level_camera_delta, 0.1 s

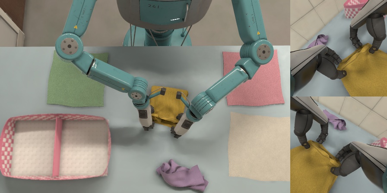R 26 1242 208, 25 95 17, -8 20 -98, 34, tips 15 22 124, 21 72 125, 4 71 124. L 129 1241 181, -14 96 25, 35 -19 92, 33, tips 15 -22 125, 21 -71 126, 4 -71 125. Base. Camera 2042, 0 97 23, 100 0 0

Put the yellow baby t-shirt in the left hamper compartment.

R500502507506500500493t500504500i500497500m500497501 L503502506506500498492t500496500i500506500m500503500
